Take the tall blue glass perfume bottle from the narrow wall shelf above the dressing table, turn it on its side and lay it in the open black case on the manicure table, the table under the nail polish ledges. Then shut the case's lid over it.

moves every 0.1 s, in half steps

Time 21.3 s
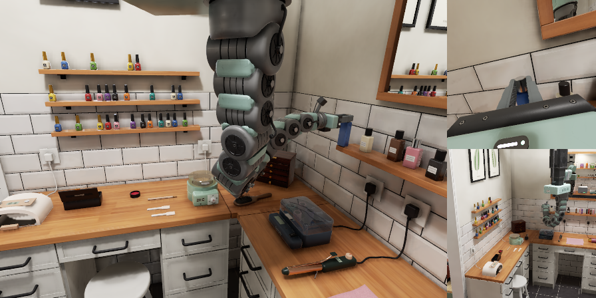C518 R628543505590500544544500410023e522575450

R500494500
R497482501
R486476496
R468480492500500500500
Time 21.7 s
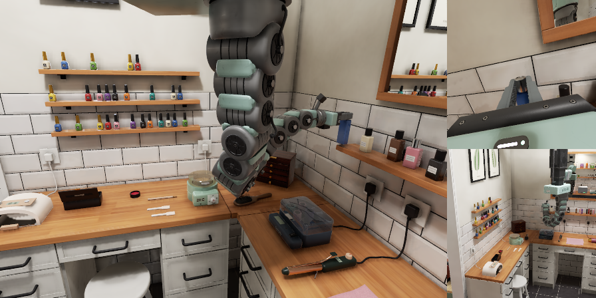C518 R626540504590500544544500410023e522574450

R446486485
R427490481
R424496482
R435496484
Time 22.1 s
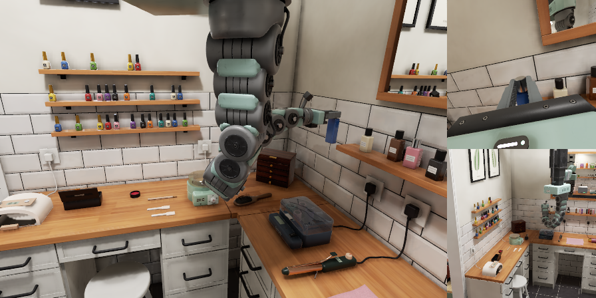C518 R611539500590500544544500410023e510574447

R458494488
R480498495
hold
hold
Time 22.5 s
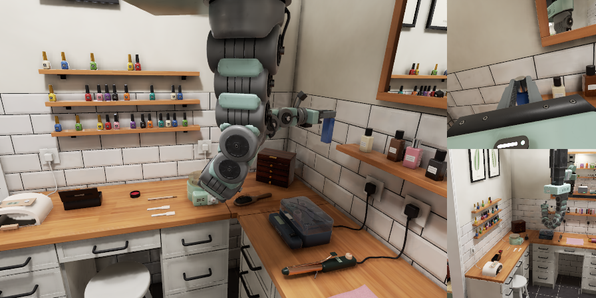C518 R607538499590500544544500410023e504574445

hold
B498500501
B492500502
R500500500 B483499504
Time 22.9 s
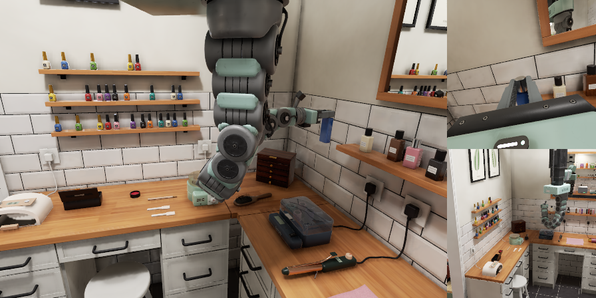C518 R605538500590500544544500410023e503574445

B475498506
B467497508
B460496510
B453496511
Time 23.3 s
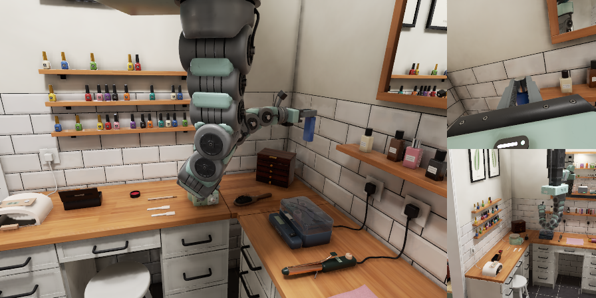C518 R587538505589500546546500411023e488574447

B447495513
B442495514
B438494515
B435494516
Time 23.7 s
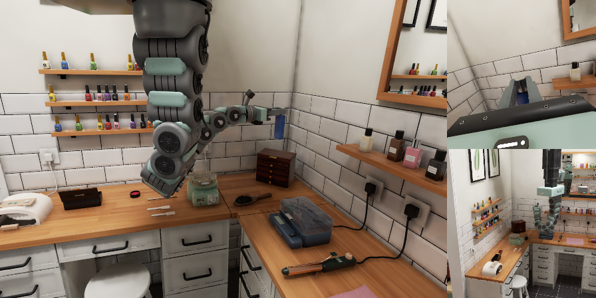C518 R556538512587500550550500413023e461574450

B433494517
B431494517
B430493517
B430493517
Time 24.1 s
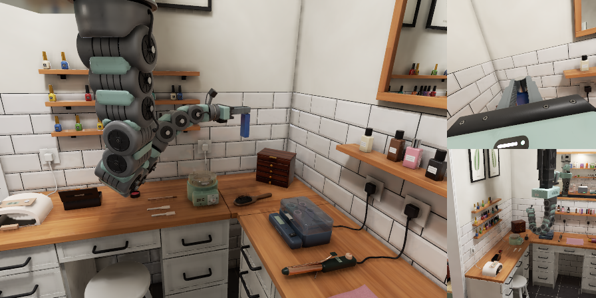C518 R519538518584500554554500416023e428574451

B432494517
B435494517
B438494516
B442495514
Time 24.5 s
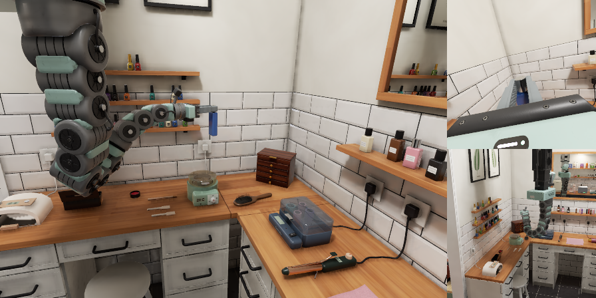C518 R485538522581500559559500419023e397574451

B447496513
B454496511
B460496510
B467497508
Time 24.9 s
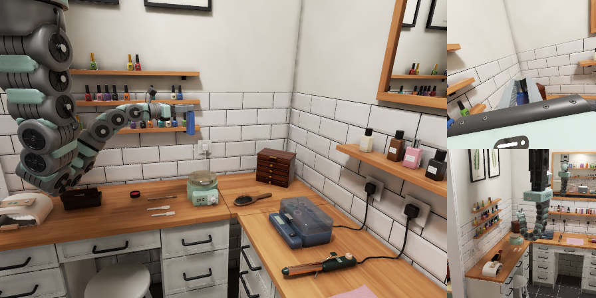C518 R461538524579500561561500421023e374574450

B475498506
B483499504
B491499503
hold
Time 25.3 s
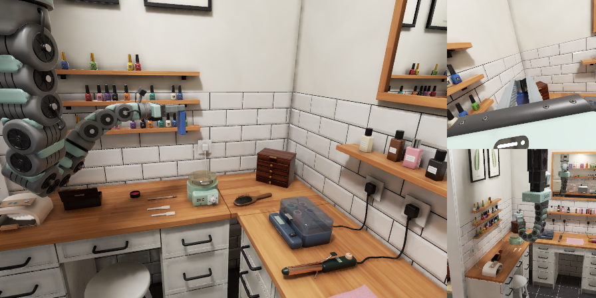C518 R453538525578500562562500422023e365574450

hold
hold
hold
hold
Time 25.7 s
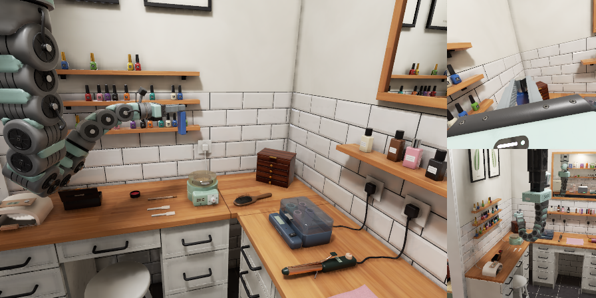C518 R454538525578500562562500422023e365574450

R479514508502498508500
R456530515503498518500
R433546522502498527500
R420554526503496533500
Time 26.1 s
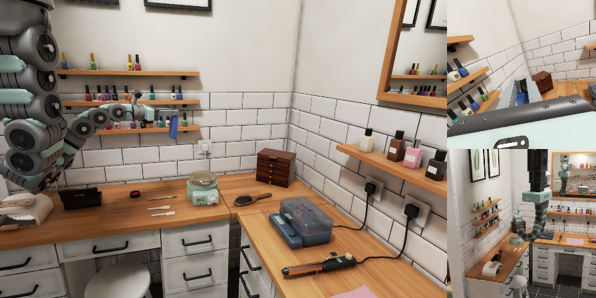C518 R443546528576511564563510423023e357571449

R412560528504494535500
R412562528502494534500
R411564527501494536500
R410566524499494537500
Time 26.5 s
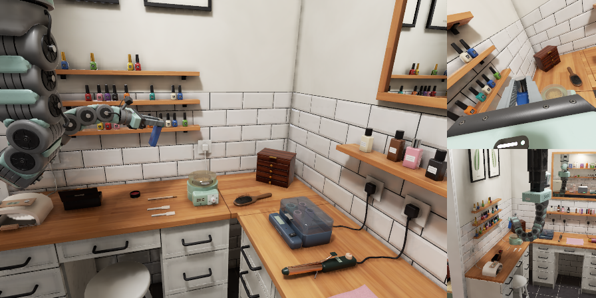C518 R424559534569529567561528426023e344566447

R412568521499494537500
R413568519499494537500
R412570517496494537500
R411570515493494538500
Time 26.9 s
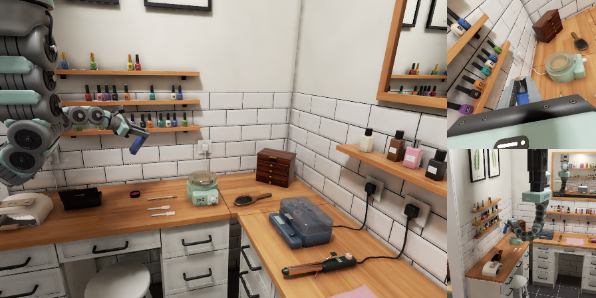C518 R405574537556547568555541427023e337562444

R410570513493492538500e480484495
R408568509494492536500e488498493
R408570504491492537500e490496494
R409570503490494536500e497506498
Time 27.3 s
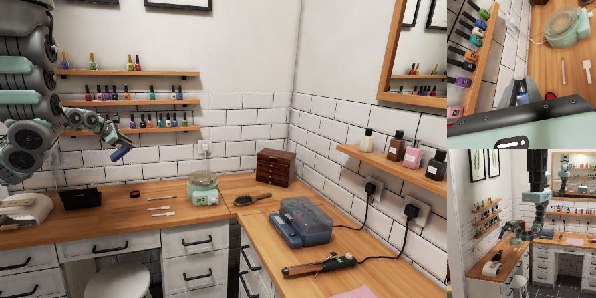C518 R386589539538563568546551427023e333560443

R409570498489494538500e498504499
R411568492487492537500e502508497
R411566488487492537500e504508498
R411568485486492534500e501506498
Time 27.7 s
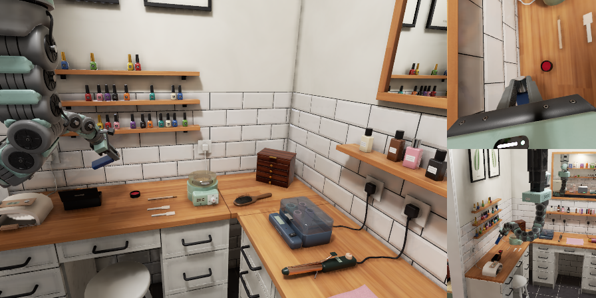C518 R367604537517576563536554424023e333562442

R411566481486492534500e507514497
R411566473484492534500e507512497
R414562468483492532500e507514497
R420552470484492530500e510516499
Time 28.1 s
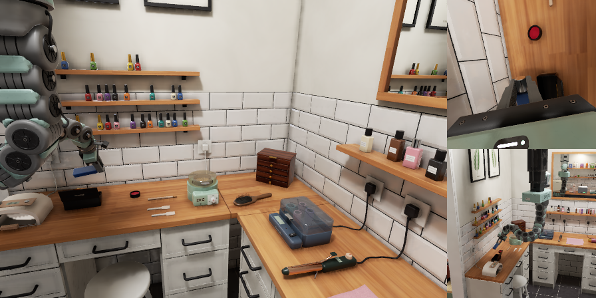C518 R348618531496584554528552420023e334565440

R437540473486494522500
R456526480490496517500
R476512490
hold
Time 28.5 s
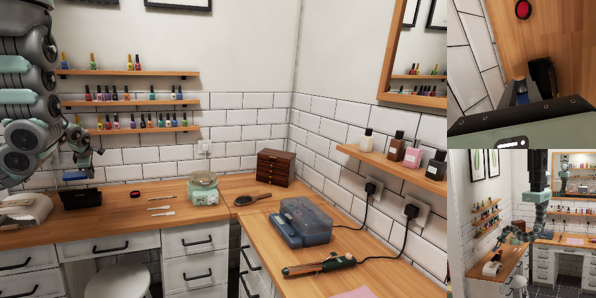C518 R340623527486587548525550417023e334566440

hold
hold
R500500500499500502500
R500504500
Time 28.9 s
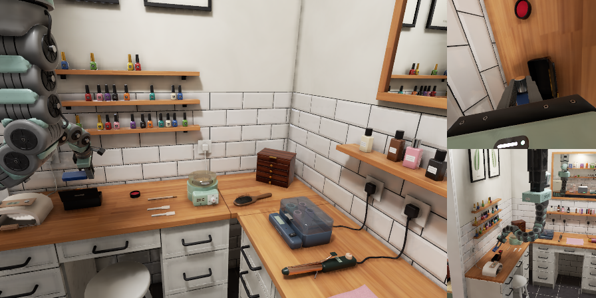C518 R340623527486587548525550417023e334566440

R500524500497500501500
R500550500496498500500
R500574500491498499500
R499588497488500497500
